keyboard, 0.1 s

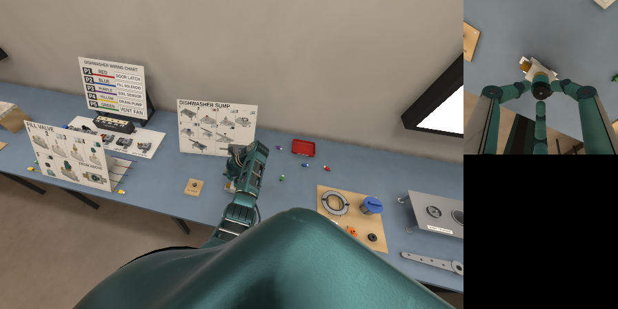R 28 781 415, 2 100 0, 98 -2 -17, 39, tips 0 -28 152, 24 14 152, -24 14 152. Base. Head -49 54. Camera 1718, 0 81 58, 100 0 0

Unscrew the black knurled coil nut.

> q1 x9
